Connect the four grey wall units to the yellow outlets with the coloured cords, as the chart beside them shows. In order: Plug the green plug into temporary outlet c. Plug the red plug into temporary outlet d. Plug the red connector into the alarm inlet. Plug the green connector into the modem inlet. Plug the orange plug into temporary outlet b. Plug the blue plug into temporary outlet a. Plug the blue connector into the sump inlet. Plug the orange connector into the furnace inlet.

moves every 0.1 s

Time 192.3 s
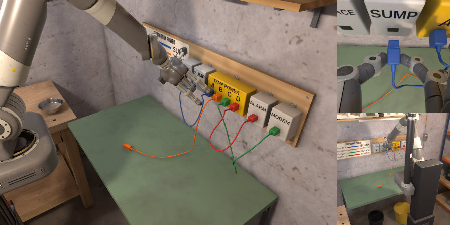C534 R521630488553577536556499417017t500478675i530601674m500518678r470598675e428515411

Ri500515490r500516490
Ri500516489r500517489
Ri500515489r500515489
Ri500513489r500514489
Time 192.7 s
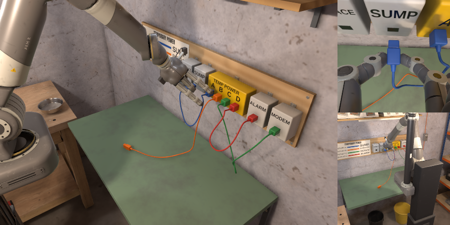C534 R521630488553577536556499417017t500478675i530617663m500518678r470615665e428515411

Rr500511491
hold
Ri500505495
hold
hold
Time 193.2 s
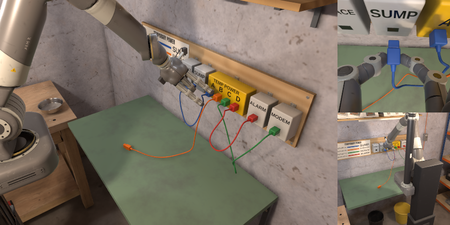C534 R521630488553577536556499417017t500478675i530624658m500518678r470626656e428515411

R501500501
R502500502
R503500503
R503500503500501500500
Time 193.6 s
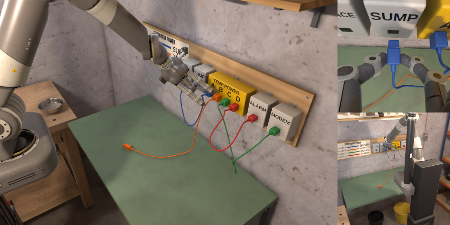C534 R522631489553577536556499417017t500478675i530624657m500518678r470626656e429516411

R503500504
R503499504
R504499503499501500500
R504500503
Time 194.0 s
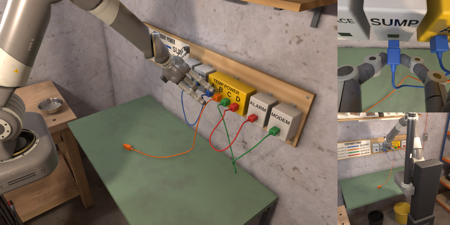C534 R524630490554577534555499417017t500478675i530624657m500518678r470626656e430517412

R503500504
R503500504
R504500503
R505500502
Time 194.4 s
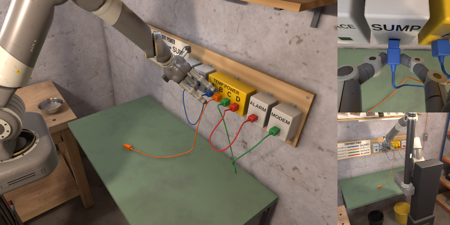C534 R525631492554577534555499417017t500478675i530624657m500518678r470626656e432518413

R505499502
R505499503
R504499503
R505499504
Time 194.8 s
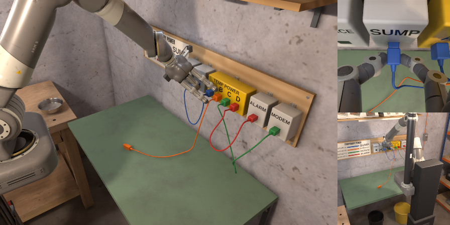C534 R527630493554577534555499416017t500478675i530624657m500518678r470626655e433519413

R507499505
R508499505
R508499505
R508498506
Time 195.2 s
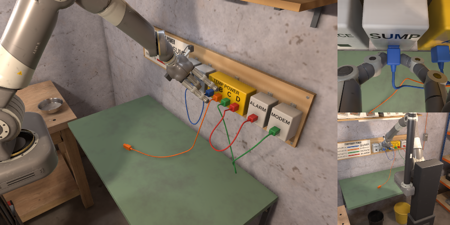C534 R528631493554578533554498416017t500479675i530624657m500518678r470628654e435520413

R510498507
R511498508
R512498508
R502502501500500500500
